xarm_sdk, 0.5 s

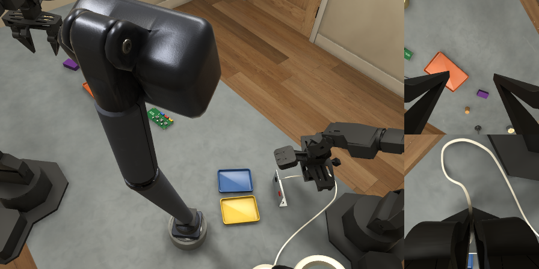R 161 -306 62, 1 3 -100, -98 -22 -1, 0. L 396 471 246, -3 3 -100, 2 100 3, 66. Camera -301 -73 823, 61 7 -79, 12 -99 0
right.set_servo_cartesian([161.3, -305.8, 61.7, -179.3, 1.7, -77.5])
right.set_gripper_position(0)
left.set_servo_cartesian([396.4, 470.6, 245.9, 178.4, -1.6, 178.7])
left.set_gripper_position(850)

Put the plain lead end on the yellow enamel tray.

right.set_servo_cartesian([161.8, -322.3, 78.0, -179.3, 1.7, -77.6])
left.set_servo_cartesian([396.3, 470.5, 245.8, 178.5, -1.6, 178.7])
